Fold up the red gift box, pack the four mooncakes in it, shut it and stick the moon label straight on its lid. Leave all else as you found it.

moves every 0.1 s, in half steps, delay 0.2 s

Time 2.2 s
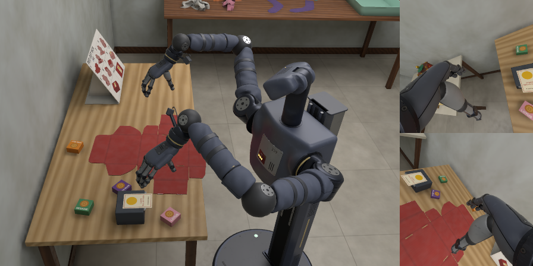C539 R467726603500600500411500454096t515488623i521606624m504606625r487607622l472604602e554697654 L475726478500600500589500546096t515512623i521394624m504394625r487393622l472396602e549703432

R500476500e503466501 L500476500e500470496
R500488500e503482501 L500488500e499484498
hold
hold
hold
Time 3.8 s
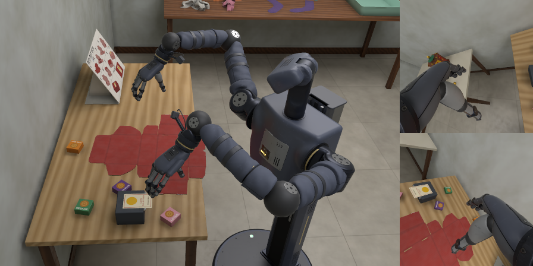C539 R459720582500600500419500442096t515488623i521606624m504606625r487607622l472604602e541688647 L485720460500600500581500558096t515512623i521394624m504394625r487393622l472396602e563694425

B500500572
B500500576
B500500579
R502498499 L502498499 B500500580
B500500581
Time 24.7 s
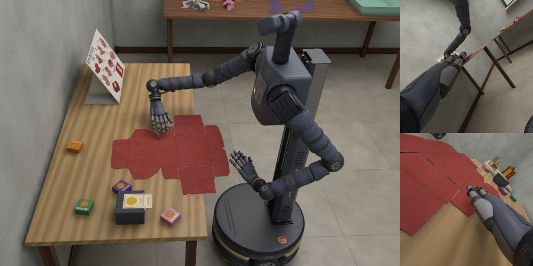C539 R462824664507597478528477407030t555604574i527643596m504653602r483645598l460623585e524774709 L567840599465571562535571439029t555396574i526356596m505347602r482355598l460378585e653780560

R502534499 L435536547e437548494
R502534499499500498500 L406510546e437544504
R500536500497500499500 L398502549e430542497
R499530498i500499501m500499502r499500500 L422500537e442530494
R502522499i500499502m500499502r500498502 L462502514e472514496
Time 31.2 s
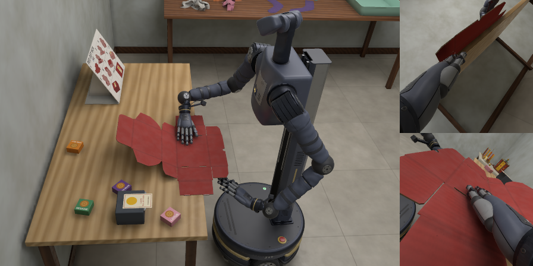C539 R498833651505597475505475403034t555604574i527647593m505658596r482649593l460623585e560790723 L547854570427563528549576457029t555396574i526356596m504346602r483355597l460377585e645787562

Ri500494507l500498502
Rm499489512r500492509l500500499
Ri500493507r500491510l500501499 L494492494499502498500
Ri501495505m498489512l500501498 L486476478502506499500
Ri501494506m498488513r500491510l500501499 L487458471502510496500e508484448
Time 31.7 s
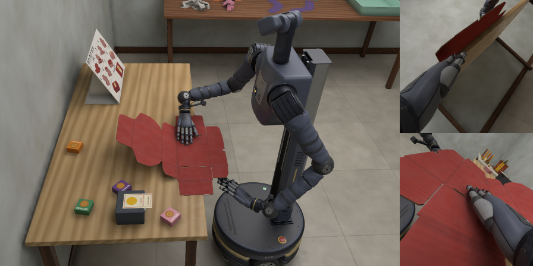C539 R498832651505597474506474404032t555604574i527644596m505656598r482646595l460621587e560790723 L547854570427563528549576457029t555396574i526356596m504346602r483355597l460377585e644787562

Ri501495504m499488513r500491510 L494444478501510490500e525468445
Ri500494505m499487514r500490510 L503438493499510484500e535456446
Ri500496503m498487513r499492508 L505436504498512482500e531450441
Ri501497501 L504440510497514480500e520448426
Ri501498500r500491508 L500446512495518477500e505448412
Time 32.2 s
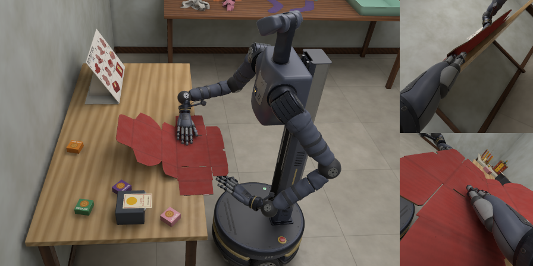C539 R498832651505596474506473404030t555604574i527643598m505655600r482645597l460623585e560790723 L546842565435568534551573454029t555396574i526356596m505347603r483355597l460377585e649781550

Ri501499499m499486513r500491509 L500450514494522478500e486448401
Ri500499500m499486514 L497456514492524479500i501498498e469446392
Ri500501498m499485515 L495462515489526479500e449444391
L492466517489526479500e433442391
Ri500498503m499484515r500490510 L489472523487524480500i502498498
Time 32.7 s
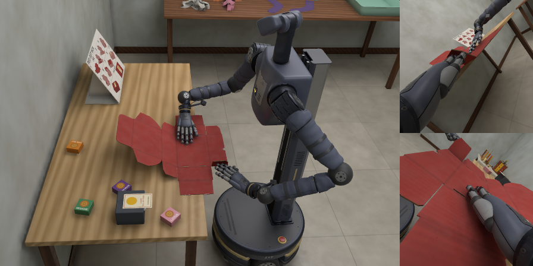C539 R498832652504596474506473404031t555604574i527643595m504655600r482645597l460623585e560790723 L548828569457581540555559440029t555396574i526358598m504347602r483356597l460377585e648766525

Ri500500502m499484516 L486480530486526481500
Rm499483516 L485488533484526482500i501498498
R501522506i500501500 L484498531485526483500e405490460
Ri499499502m499483516r501490510 L484508527483524484500e435528493
Rm499483516 L483520525481524484500
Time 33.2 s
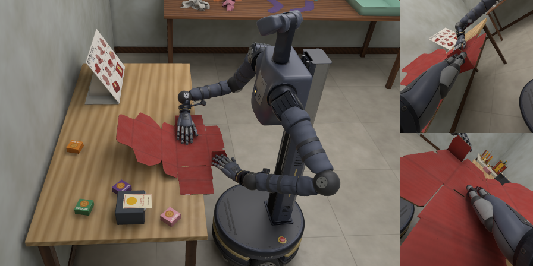C539 R498832652504596473505473404031t555604574i527644595m504655600r482645597l460623585e561790723 L546822575483592535547539421030t555396574i527355595m504347602r483356597l460377585e622752498

Ri500499501m499482516 L483530518481522484500
Ri500501499 L484538508484518489500
Ri500500499m499482516 L488536503489512493500m501501501
Ri500499501 L494522501r500501501
Rm499482516 L497496492496504500500r498501502
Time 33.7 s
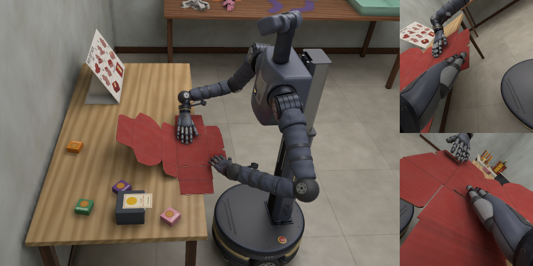C539 R498832652504596473505473404031t555604574i527644596m504654601r482645598l460623585e561790723 L543828580501598522533520408031t555396574i527355595m504345600r483355597l460377585e608764501

L494452475495506508500
L488420454497508511500m500505506r499503504
Rm499482517 L485412438504506510500r500502502
Rr501492509 L476426430509502506500m499500500
L460444424511500503500m500499499
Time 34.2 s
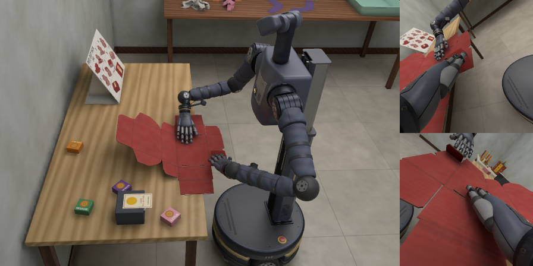C539 R498832652504596473505472404030t555604574i527644596m504654601r482644598l460623585e561790723 L541820575496598521527521406030t555396574i527355595m505347602r482354596l460377585e607756496

L443466420510498496500
Rr501490510 L427488420507496493500m500499499
L417504422507496493500
L415510423505496492500
Rm499482516r501490509 L415514431502496492500
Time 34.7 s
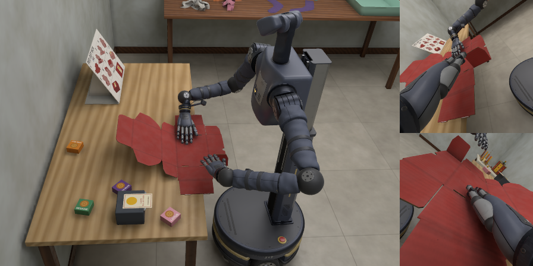C539 R498832652504596473505473404030t555604574i527644596m504654601r482645598l460623585e561790723 L530808555495596529527529408030t555396574i527355595m505347602r482356598l460377585e605746492

L408520442499496494500
Rr501491508 L403528454493496497500
Rm499482516r501492507 L400532461490496499500
Rr501493507 L401534470490498499500
L404536486491500501500
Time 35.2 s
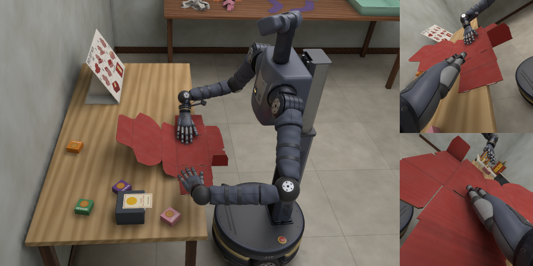C539 R498832652504596473505472404030t555604574i527644597m504653602r482644599l460623585e561790723 L506812537500595530532529410030t555396574i527355595m504346602r482356598l460377585e588763500

Rr501492508 L414538502489502502500
Rr501493507 L426540518487504501500e422502541
L446536531491504501500
Rr500493507 L471530541
Rm499481516 L489522547498500501500
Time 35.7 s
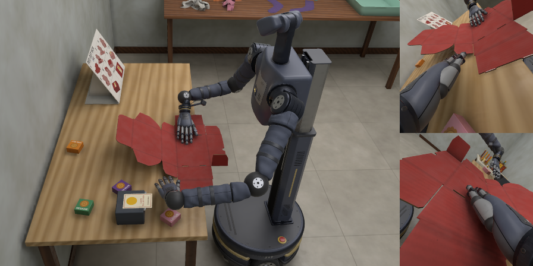C539 R498832652504596473505472404030t555604574i527644597m505654602r483644598l460623585e561790723 L483822535501598522530521407030t555396574i527355595m504346602r482356598l460377585e562768511

L494510551
L502494546
Rr501494507 L520474525i499501502
Rm499481517 L535460514499502503500
L544462522498506508500i500501501
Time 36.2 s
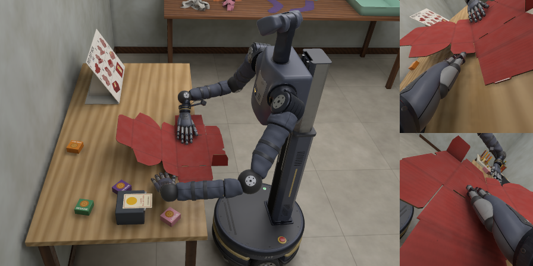C539 R498832652504596473505473404030t555604574i527644597m504654601r482644598l460623585e561790723 L479826547500598520530519406030t555396574i527355595m504346602r482356598l460377585e560771516

Rr500494506 L542468537496510517500
Rr500493507 L535474549497512521500
Rr500494506 L526482557493514523500i502500499e531498485
L516492563491516524500e517502494
Rm498480518 L504508563489516523500
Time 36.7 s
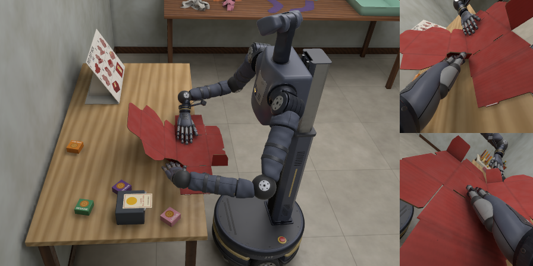C539 R498832652504596473505473404030t555604574i527644597m505654601r482645598l460623585e561790723 L489816555490598517522519404029t555396574i525358598m504346602r482356598l460377585e572770508

Ri499499501 L485522559488516522500i500499499
L474536549487514517500m502499499
Rm499480518 L466546535487508510500
Rr501494506 L470542521490504504500
L485524509
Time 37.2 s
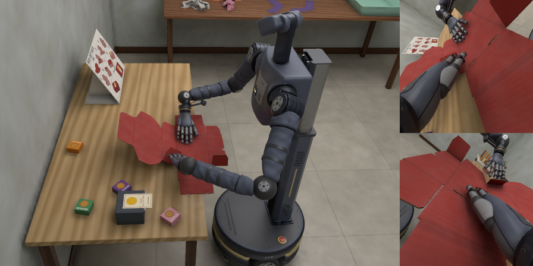C539 R498832652504596473505473404030t555604574i526644597m504654601r482645598l460623585e561790723 L489818569473596510506512401029t555396574i527357597m504346602r482356598l460377585e572774511

Ri500499501
Rm499479518 Lm500501501
hold
R503510501 L498498501499496494500
R504482495 L501486502497492488500m500502502
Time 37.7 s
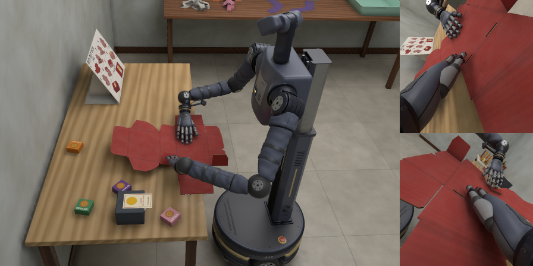C539 R498832652504596473505473404030t555604574i526643597m504654601r482644598l460623585e561790723 L485824573471595507503508400030t555396574i527356596m505345600r482355597l460377585e568776515

R514464503512504497500 L503476505497488483500
R535464530504512500500i500501499m500483513r500501499 L506470506497486483500m499502502
R560476555495520503500m501488508r500505495 L509468506498486482500
R577492567487526506500m501497502r500505495 L511470507497488480500
R586502571483528506500m501513490 L509472506497488480500
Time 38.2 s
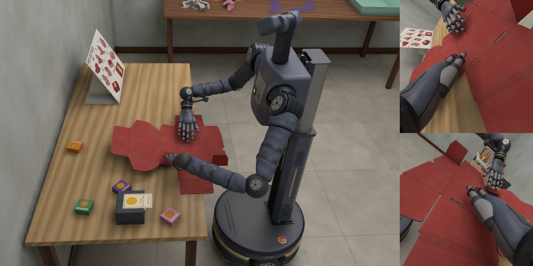C539 R502826654504597475501475403021t555604574i526643597m503636618r483639603l460623585e564788728 L486820573481598503512506401029t555396574i527356596m505347602r482355597l460377585e566774514

R588506570480530505500m501517487 L509472506498486482500m500501501
R585512565481530507500m500514489r500501499 L514472510498488485500
R582518560483528511500m500509491e649468471 L527476516493494488500m500499499
R579526552482528513500m500506494 L539478525490498492500
R577536544484528517500 L548480532488500496500
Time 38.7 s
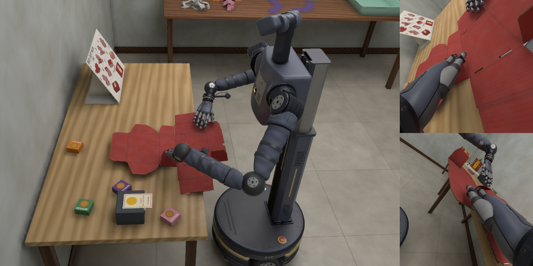C539 R523825671490591460478459412027t555604574i526644597m504648608r483645598l460623585e603777739 L489812575497600500524501403028t555396574i527356596m504348604r482355597l460377585e562772514

R575542541486528518500 L553482536488500496500
R573542537487528520500 L553482536487502494500
R573542535487526520500 L551490537488502496500
R573542535486526518500 L548506536491498496500
R556554522486526518500 L544524534494496494500
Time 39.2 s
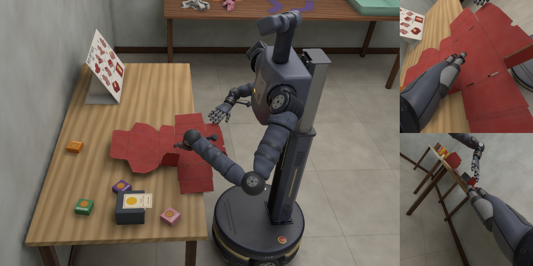C539 R543834683464580453465441427030t555604574i526644597m504654602r483645597l460623585e634773718 L502806583503599489524488404029t555396574i527356596m504347602r482355597l460377585e562771514

R521576489488524519500 L542534533496496493500
R488580462491520515500e466554441 L534538528497496495500
R468560452495514510500 L523538521
R458534455499510506500 L514536510
R452512457499506503500 L507534500
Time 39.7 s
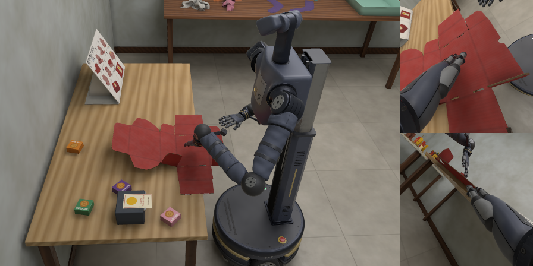C539 R552850684440566455461427444030t555604574i526644597m504654602r483645597l460623585e636781698 L514812592508598483526481405029t555396574i527356596m504347602r482355597l460377585e563775517

R449500459498504501500 L502530492
R447498460 L499526484499500498500
R458498467500502500500 L501522483
R478498483 Lm499502503
L500510493m498503504
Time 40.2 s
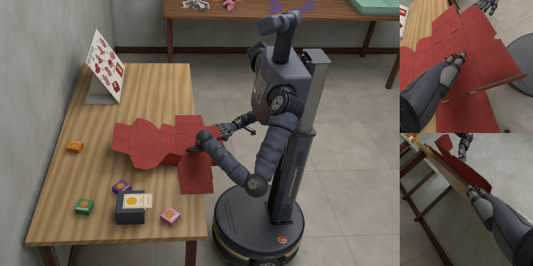C539 R539854673435563457461424448030t555604574i526644597m504654602r483645597l460623585e630788690 L516820592508598483527482405031t555396574i527356596m505343598r482355597l460377585e567777517

Lm498505506
Lm498505507
R500490507 Lm498506508
R497470521505498497500e519482538 Li500501501m497507509r500502503
R498450527507494493500e529470555 Lm497509511
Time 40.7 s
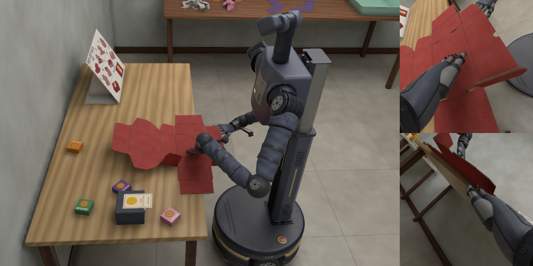C539 R536853671435563458460425448030t555604574i526644597m504654602r483645597l460623585e629789688 L516821591507599485526483405032t555396574i527356596m506341595r482354595l460377585e568777516

R503438520505492490500e534462552 Lm497510512r500503504
R507432507504490483500e532458551
R509432495505484481500m500501498e526456561 L501510494493498497500m497510512
R508436486506480480500m500501498e511458575 Lm497511513
R505444485511476479500 Lm497512513r501501502
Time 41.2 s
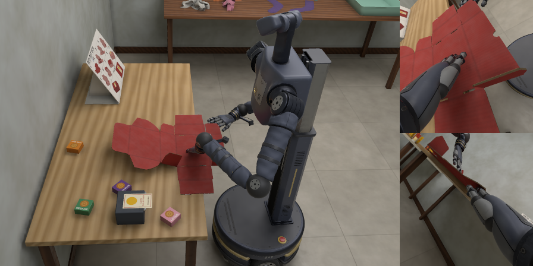C539 R537840675443571458457431442029t555604574i526644597m505652604r483645597l460623585e636780700 L516821591507599485526484405031t555396574i527357597m505342597r482355597l460377585e568777516

R502452485513474480500i501501498m500501499 Lm497514515
R498460482515472479500i502502498 Lm497514515r501502502
R495466477516472481500
R491472470517472482500i502502498 Lr501503502
R490482464518472484500 Lr501500500
